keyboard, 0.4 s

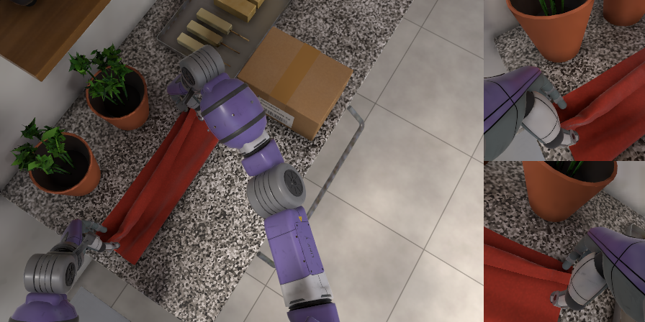R -125 994 420, 23 94 -26, -76 34 56, 25, tips 15 19 124, 15 75 125, 6 44 73, -10 40 66. L -307 994 112, 48 87 3, 66 -35 -67, 25, tips 15 -19 125, 15 -75 126, 6 -43 74, -10 -40 66. Camera 1023, 0 96 28, 100 0 0

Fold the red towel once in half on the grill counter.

R> d7 r26 s5 i4 j4 L> d7 r27 s4 i4 q2 j5
